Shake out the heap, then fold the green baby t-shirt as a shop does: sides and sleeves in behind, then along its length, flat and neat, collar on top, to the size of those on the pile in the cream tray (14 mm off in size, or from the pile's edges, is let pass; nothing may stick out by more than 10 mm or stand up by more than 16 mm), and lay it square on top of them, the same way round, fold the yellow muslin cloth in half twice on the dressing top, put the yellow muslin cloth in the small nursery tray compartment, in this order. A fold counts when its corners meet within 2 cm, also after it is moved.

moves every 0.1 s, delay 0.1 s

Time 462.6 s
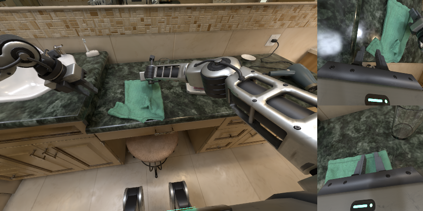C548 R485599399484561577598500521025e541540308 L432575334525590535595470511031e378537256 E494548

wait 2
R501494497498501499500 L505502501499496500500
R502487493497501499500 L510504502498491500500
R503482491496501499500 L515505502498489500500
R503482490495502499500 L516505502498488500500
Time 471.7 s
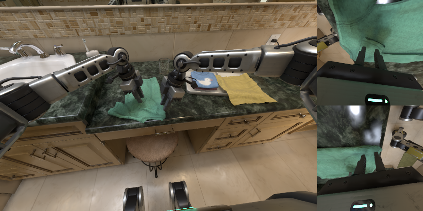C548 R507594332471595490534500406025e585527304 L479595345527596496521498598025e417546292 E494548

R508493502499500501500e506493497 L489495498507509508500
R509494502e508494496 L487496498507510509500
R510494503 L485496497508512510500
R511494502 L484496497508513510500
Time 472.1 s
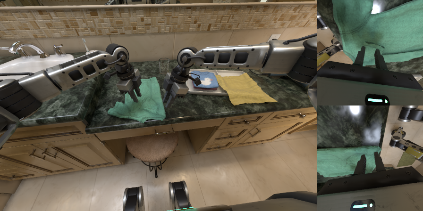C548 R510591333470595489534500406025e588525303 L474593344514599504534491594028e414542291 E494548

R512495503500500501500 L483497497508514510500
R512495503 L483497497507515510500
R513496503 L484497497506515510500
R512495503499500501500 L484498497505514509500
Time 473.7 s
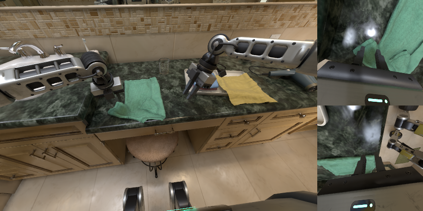C548 R534584339464593487534500406025e603525293 L448595340497597524596496528031e395537279 E494548

R513497503500500502500 L487506499500513502500
R513498503 L489505499500512503500
R511498503499500501500 L491504499501510502500
R508498502 L493503499501508501500
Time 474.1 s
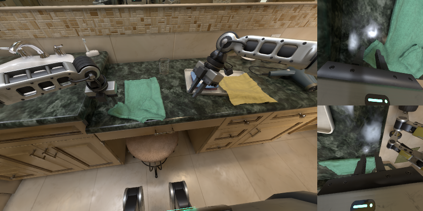C548 R540582340462592487534500406025e605525291 L443597340499597525600499508031e392538276 E494548

R504499501 L496502499500505501500
hold
hold
hold
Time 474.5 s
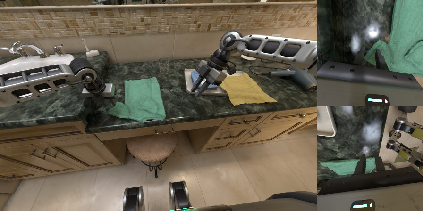C548 R541582341462591486534500406025e606525291 L441598340499597525600500502031e391538275 E494548

L500505500
L500511500
L500516500
L500517500
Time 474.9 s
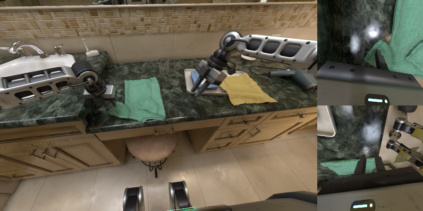C548 R541582341462592486534500406025e606525291 L442602340499597525600500502031e391539275 E494548

L500514500
L500510500
L501505500
L502502500
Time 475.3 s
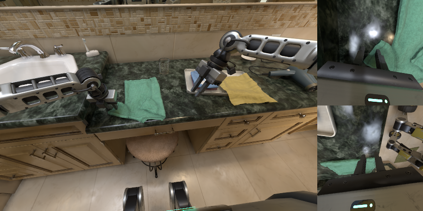C548 R541582341462592486534500406025e606525291 L442606340499597526600500503031e392541275 E494548

L503503500
L503503500500500500492
L504502500
L504503500500500500490
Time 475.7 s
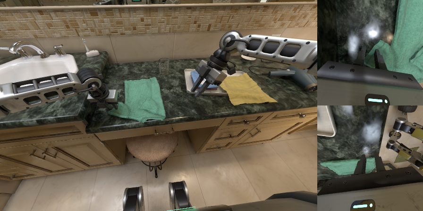C548 R541582341462592486534500406025e606525291 L443606340499597526600500503023e392541276 E494548

L504503500
L504502499500500500492
L505503499
L504503499499500500497
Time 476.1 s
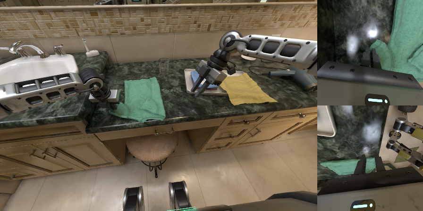C548 R541582341462592486534500406025e606525291 L444606340499596527600500503006e393542276 E494548

hold
L502503500499500500505
hold
L501503499500500500495
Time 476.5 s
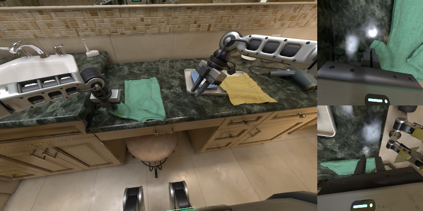C548 R541582341462592486534500406025e606525291 L445606340499597526600500503003e394542277 E494548

hold
hold
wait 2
L502498500
L504492500
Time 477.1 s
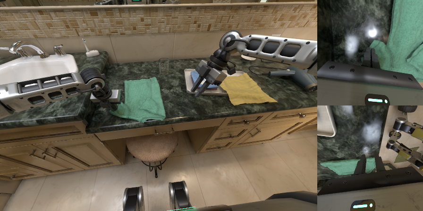C548 R541582341462592486534500406025e606525291 L445605340499597526600500503001e394542277 E494548

L506486501500499500500
L506483501500498500500
L507483501500498500500
L508483501500498500500e506490507
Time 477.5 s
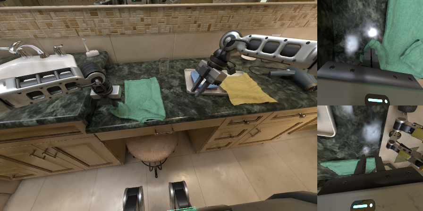C548 R541582341462592486534500406025e606525291 L448599340499597526600500505001e395539279 E494548

L510484502500498501500
L512485502499498502500
L514485503499497503500
L515485503500497504500
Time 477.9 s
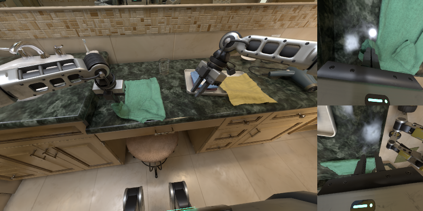C548 R541583341462592486534500406025e606526291 L453593341495597525600503508001e399536283 E494548

L516487503500497505500
L516490503500497505500
L517492503500497505500
L517494502500497504500
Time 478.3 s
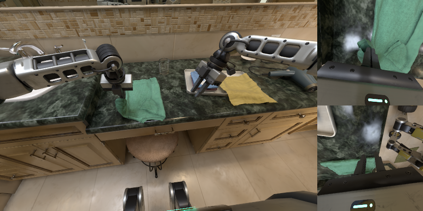C548 R541583341462592486534500406025e606526291 L460588342487596525599510513001e407534289 E494548

L517495503499497504500
L517496503499497504500
L517497503500497504500
L517499503500497504500
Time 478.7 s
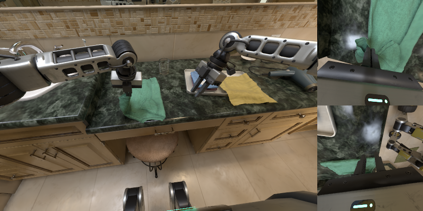C548 R541583341462592486534500406025e606526291 L468586344481595523597515517001e416532293 E494548

L518500503499497504500
L518502503499497504500
L517503503500497504500
L517505503500497505500
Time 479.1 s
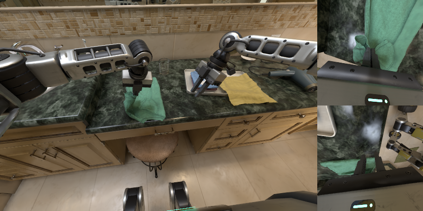C548 R541583341462592486534500406025e606526291 L475587345474594521595521521001e427532297 E494548

L517506503499497505500
L517507502499497505500
L516508502499497505500
L517510503499497505500
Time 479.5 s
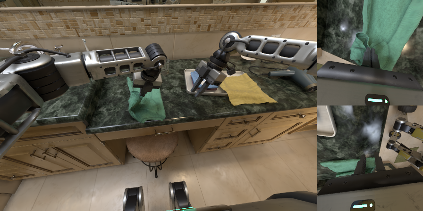C548 R541583341462592486534500406025e606526291 L482590346466592518592529525001e439533299 E494548

L516511503499497505500
L515512503499497505500
L513511502499497504500
L511510501499498503500
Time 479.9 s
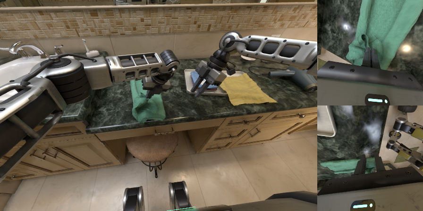C548 R541583341462592486534500406025e606526291 L489595347459590515589536529001e452536299 E494548

L506505501500499502500
hold
hold
L500500500
hold
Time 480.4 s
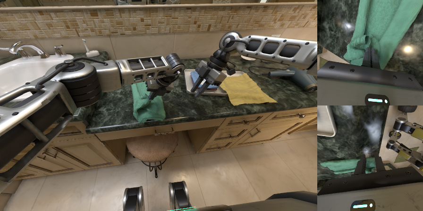C548 R541583341462592486534500406025e606526291 L490596347457589515588537529001e455537298 E494548

hold
L502502500
L505503500501500499500
L507504501502500499500
L508505501502499499500
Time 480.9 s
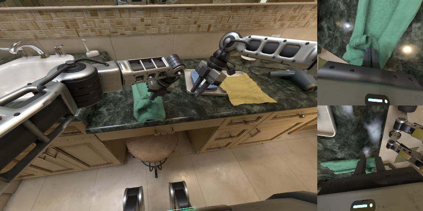C548 R541583341462592486534500406025e606526291 L492597347458589516588536530001e457537298 E494548

L508506500502499499500
L507505500502500499500
L507505500502500499500
L507505500502500499500
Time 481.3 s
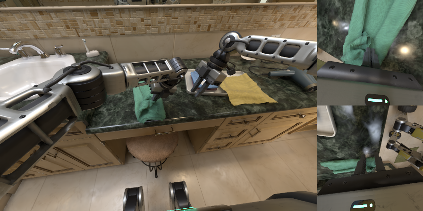C548 R541583341462592486534500406025e606526291 L495599348460590518589534532001e459539297 E494548

L507505500502500499500
L506504501503499499500
L505504501502499499500
L504504500501500499500
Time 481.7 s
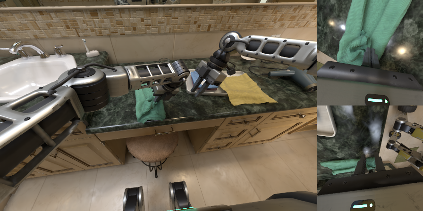C548 R541583341462592486534500406025e606526291 L498601348461590521589531533001e460540297 E494548

hold
hold
L501500500
hold
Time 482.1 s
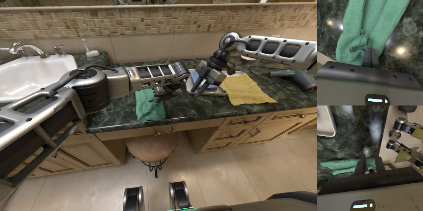C548 R541583341462592486534500406025e606526291 L499602348461590521589531533001e461540297 E494548

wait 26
L500499500500499500510
L500498500500500500519
L500497500
L500496500500500500522
